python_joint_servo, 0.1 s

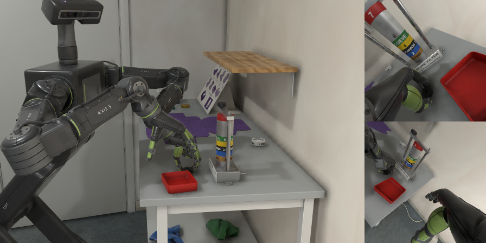R joints 61 72 -44 128 81 -74 21, 411 -241 174, 1 1 -100, 85 52 1, 96, tips 15 -12 123, 21 106 124, 4 106 125, -13 107 122, -28 104 102. L joints 88 19 -110 119 43 -93 121, 424 42 16, 5 2 -100, -96 -26 -5, 24, tips 14 -26 124, 24 -65 125, 5 -65 125, -10 -43 56, -22 -42 51. Torso joints 373. Base. Camera 598 -1274 558, -14 95 -27, 99 15 0
right.servo_j([1.059, 1.252, -0.765, 2.228, 1.407, -1.299, 0.367])
right.gripper.move(0.096)
right.move_thumb(0.015, -0.012, 0.123)
right.move_index(0.021, 0.106, 0.124)
right.move_middle(0.004, 0.106, 0.125)
right.move_ring(-0.013, 0.107, 0.122)
right.move_little(-0.028, 0.104, 0.102)
left.servo_j([1.534, 0.334, -1.912, 2.070, 0.751, -1.627, 2.108])
left.gripper.move(0.024)
left.move_thumb(0.014, -0.026, 0.124)
left.move_index(0.024, -0.065, 0.125)
left.move_middle(0.005, -0.065, 0.125)
left.move_ring(-0.010, -0.043, 0.056)
left.move_little(-0.022, -0.042, 0.051)
torso.move(0.373)
base.move(0.000, 0.000, 0.000)

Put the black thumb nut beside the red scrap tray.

right.servo_j([1.059, 1.252, -0.765, 2.227, 1.407, -1.300, 0.367])
left.servo_j([1.532, 0.333, -1.915, 2.067, 0.749, -1.626, 2.109])
left.gripper.move(0.010)
left.move_thumb(0.014, -0.028, 0.124)
left.move_middle(0.005, -0.065, 0.124)
left.move_ring(-0.011, -0.043, 0.056)
left.move_little(-0.021, -0.042, 0.051)
